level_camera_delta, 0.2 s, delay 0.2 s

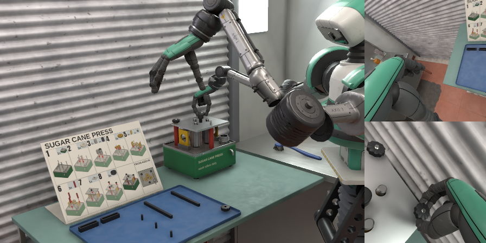R 72 511 2002, 1 100 0, -90 0 44, 24, tips 13 27 124, 24 68 125, 6 66 125, -10 40 63, -21 39 57. L -17 213 1113, 0 100 0, 100 0 -7, 96, tips 15 12 123, 21 -106 124, 4 -106 125, -13 -107 122, -28 -104 102. Base. Camera 739, -1 26 96, 100 4 0

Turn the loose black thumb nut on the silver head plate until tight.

R499500498501601501484t504515496i499492498m500491497r500500495l501500497 L500500499 B500500500
